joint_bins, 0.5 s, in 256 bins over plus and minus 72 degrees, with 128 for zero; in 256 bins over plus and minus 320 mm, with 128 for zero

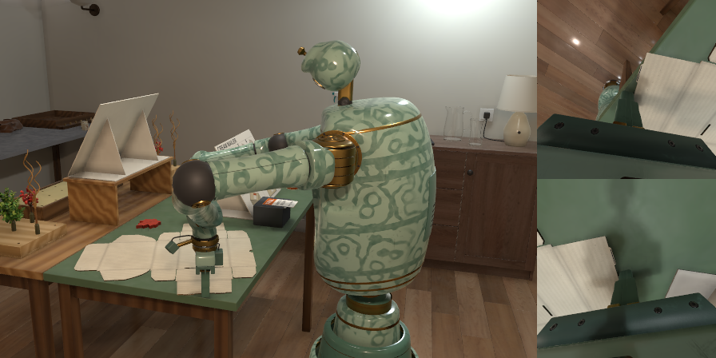R joints 80 28 -81 47 105 -93 24, 630 -302 12, -1 -1 -100, 40 -92 1, 0. L joints 101 47 -124 119 92 -72 120, 399 221 13, 0 1 -100, 40 -92 -1, 0. Torso joints 267. Base. Camera -100 1384 646, 27 -93 -25, -96 -28 2

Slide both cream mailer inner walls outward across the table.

128 126 134 118 139 123 119 0 126 138 132 133 121 138 121 2 128 128 128 128
